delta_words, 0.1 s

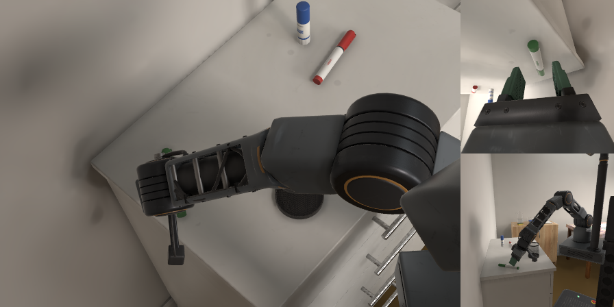R -196 939 518, -12 88 45, -97 0 -25, 50. Camera 994, -9 85 52, 99 11 0

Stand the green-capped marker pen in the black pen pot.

R left 1 down 8
